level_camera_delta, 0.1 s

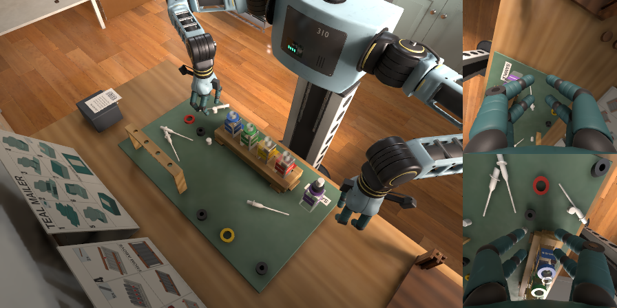R -79 710 690, 2 100 -1, 50 0 87, 44, tips 19 -30 131, 19 30 131, -19 30 131, -19 -30 131. L 278 633 268, 0 100 0, -35 0 -94, 16, tips 19 17 131, 19 -16 131, -19 -16 131, -19 17 131. Base. Camera 1659, 0 83 56, 100 -1 0

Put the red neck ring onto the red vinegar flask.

R442544537500500502499t500500500i500500500m500500500r500500501 L500500500500500500500t500500499i500500500m500500500r500500500 B500500500
